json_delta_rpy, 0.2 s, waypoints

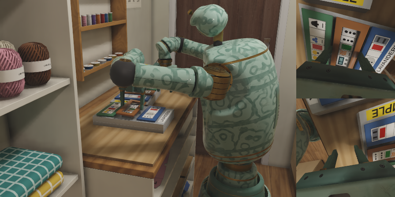R 375 -118 107, -1 0 -100, 100 1 -1, 53. L 466 96 84, 6 -2 -100, -100 0 -6, 79. Base. Camera 4 1291 532, 29 -90 -31, -95 -31 0

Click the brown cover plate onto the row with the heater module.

{"right": {"position": {"x": -0.4, "y": 0.5, "z": 0.3}}, "left": {"position": {"x": -1.9, "y": 0.1, "z": -3.8}, "rotation": {"roll": -1.3, "pitch": -4.2, "yaw": 0.1}, "grip": 0.63}}
